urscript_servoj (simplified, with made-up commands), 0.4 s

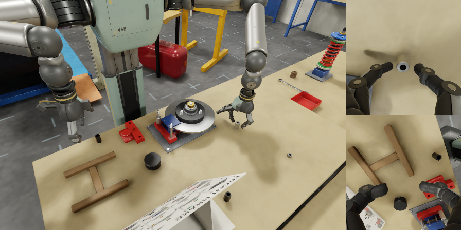R joints 114 73 -115 133 -84 3 -7, 372 -343 192, 0 0 -100, -91 42 0, 47, tips 0 -33 129, 23 103 129, 0 32 130, -23 102 129. L joints 95 40 -125 90 -59 4 -31, 545 293 43, 0 1 -100, 99 17 0, 35, tips 0 27 145, 23 -103 129, 0 -25 146, -23 -102 129. Torso joints 798. Base. Camera 942 -350 707, -61 42 -67, 55 83 1
right: servoj([1.9916, 1.2748, -2.0119, 2.3243, -1.4675, 0.0607, -0.1145])
right: rq_move(159)
right: set_thumb([0.000, -0.033, 0.129])
right: set_index([0.023, 0.103, 0.129])
right: set_middle([0.000, 0.032, 0.130])
right: set_ring([-0.023, 0.102, 0.129])
left: servoj([1.6653, 0.7043, -2.1877, 1.5715, -1.0234, 0.0641, -0.5392])
left: rq_move(184)
left: set_thumb([0.000, 0.027, 0.145])
left: set_index([0.023, -0.103, 0.129])
left: set_middle([0.000, -0.025, 0.146])
left: set_ring([-0.023, -0.102, 0.129])
set_torso([0.798])
set_base([0.000, 0.000, 0.0000])

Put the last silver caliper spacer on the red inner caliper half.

right: set_thumb([0.000, -0.034, 0.129])
right: set_index([0.023, 0.102, 0.129])
right: set_ring([-0.023, 0.103, 0.129])
left: servoj([1.6623, 0.7053, -2.1879, 1.5732, -1.0207, 0.0606, -0.5383])
left: rq_move(215)
left: set_thumb([0.000, 0.022, 0.145])
left: set_index([0.023, -0.102, 0.129])
left: set_middle([0.000, -0.019, 0.146])
set_base([0.000, 0.000, 0.0003])
